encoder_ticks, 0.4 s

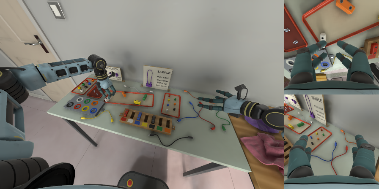R joints 3 66 0 120 82 -43 77, 533 -250 153, 70 54 -47, 61 -79 0, 112, tips 19 -66 131, 19 66 131, -19 66 131, -19 -66 131. L joints 107 59 -113 91 -81 81 -79, 505 328 76, 0 0 -100, -33 -94 1, 25, tips 19 21 131, 19 -20 131, -19 -20 131, -19 20 131. Torso joints 592. Base. Camera 131 18 516, 69 16 -71, 22 -97 0
2079,2796,2049,3418,2979,1554,2927,112,19,-66,131,19,66,131,-19,66,131,-19,-66,131,3264,2717,761,3088,1124,2972,1149,25,19,21,131,19,-20,131,-19,-20,131,-19,20,131,592,0,0,2048

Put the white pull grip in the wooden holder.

2079,2796,2049,3418,2979,1554,2927,112,19,-66,131,19,66,131,-19,66,131,-19,-66,131,3245,2714,766,3016,1124,2967,1048,25,19,21,131,19,-21,131,-19,-20,131,-19,20,131,592,0,0,2048
